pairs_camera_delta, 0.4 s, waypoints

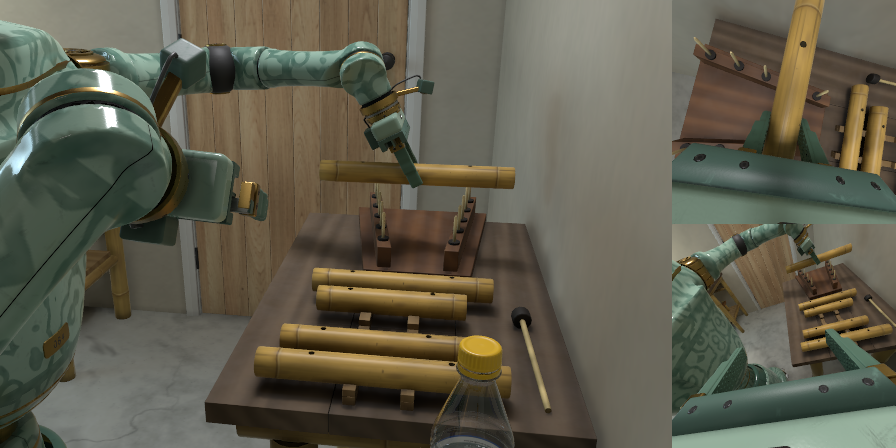R -127 -21 588, 6 10 99, 99 12 -7, 110. L 141 -85 1179, 46 85 23, -15 34 -93, 37. Base. Camera 1287, 0 -94 -35

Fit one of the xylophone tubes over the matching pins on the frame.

R: position x=+0 y=+0 z=+0 | L: position x=+32 y=-34 z=+118 rotation rx=+0.2 ry=-0.1 rz=-0.2 grip=-37 | base forward=+0 left=+0 turn_left=+0.0
